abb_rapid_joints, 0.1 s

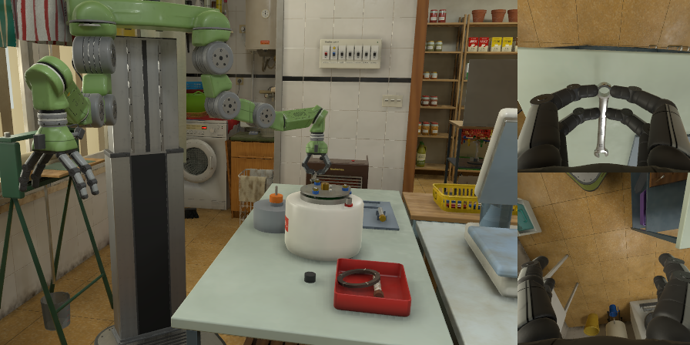R joints 23 -1 83 33 64 -153 0, 506 -374 229, 0 0 -100, 76 65 0, 126, tips 19 -85 140, 18 85 140, -18 85 140, -18 -85 140. L joints 97 14 49 30 144 116 -86, 29 705 65, 4 -1 -100, 65 76 1, 13, tips 18 15 130, 18 -14 130, -18 -12 130, -18 10 130. Torso joints 756. Base. Camera 1631 -488 503, -85 48 -21, 49 87 1
T_ROB_R: MoveAbsJ [22.8,-1.1,83.1,32.6,64.2,-152.6,0.4], vmax, fine, tool0;
T_ROB_R: g_MoveTo 126.1;
T_ROB_R: Set_thumb [18.6,-85.2,139.8];
T_ROB_R: Set_index [18.4,84.8,139.8];
T_ROB_R: Set_middle [-18.4,85.1,139.8];
T_ROB_R: Set_ring [-18.4,-85.2,139.7];
T_ROB_L: MoveAbsJ [96.9,13.9,49.1,30.3,143.6,115.7,-85.6], vmax, fine, tool0;
T_ROB_L: g_MoveTo 13.3;
T_ROB_L: Set_thumb [17.9,14.8,129.8];
T_ROB_L: Set_index [18.4,-14.5,129.9];
T_ROB_L: Set_middle [-18.4,-12.1,130.2];
T_ROB_L: Set_ring [-18.4,10.5,130.3];
Set_torso [756.3];
Set_base [0.0,0.0,0.0];

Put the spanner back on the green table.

T_ROB_R: MoveAbsJ [22.8,-1.1,83.0,32.6,64.2,-152.6,0.4], vmax, fine, tool0;
T_ROB_R: Set_thumb [18.6,-84.7,139.8];
T_ROB_R: Set_index [18.4,85.0,139.9];
T_ROB_R: Set_middle [-18.4,84.9,139.8];
T_ROB_R: Set_ring [-18.4,-84.8,140.2];
T_ROB_L: MoveAbsJ [98.3,13.8,48.9,30.3,143.7,115.3,-86.3], vmax, fine, tool0;
T_ROB_L: g_MoveTo 0.0;
T_ROB_L: Set_thumb [18.2,4.0,123.5];
T_ROB_L: Set_index [19.4,5.5,116.9];
T_ROB_L: Set_middle [-17.4,4.9,119.2];
T_ROB_L: Set_ring [-17.4,-7.5,118.3];
